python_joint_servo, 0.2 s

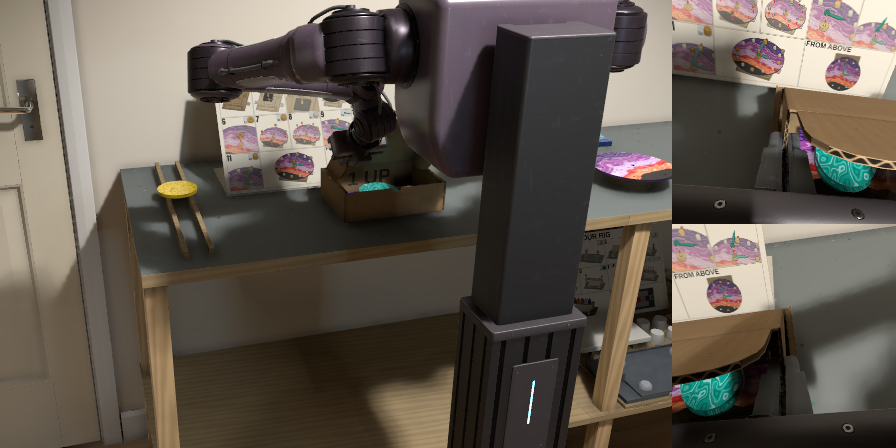R joints 89 38 -117 125 -55 -67 167, 481 -112 130, 78 1 -63, -1 -100 -3, 2. L joints 72 38 -97 123 -68 -73 166, 479 98 132, 78 2 -62, 4 -100 3, 2. Torso joints 795. Base. Camera -1040 609 695, 87 -28 -41, -30 -95 2
right.servo_j([1.559, 0.657, -2.042, 2.183, -0.958, -1.162, 2.911])
right.gripper.move(0.002)
left.servo_j([1.252, 0.671, -1.698, 2.146, -1.190, -1.278, 2.893])
left.gripper.move(0.002)
torso.move(0.795)
base.move(0.000, 0.000, 0.000)

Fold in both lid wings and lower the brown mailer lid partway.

right.servo_j([1.627, 0.556, -2.294, 2.180, -0.640, -1.333, 2.819])
right.gripper.move(0.004)
left.servo_j([1.433, 0.600, -2.065, 2.154, -0.825, -1.407, 2.824])
left.gripper.move(0.004)
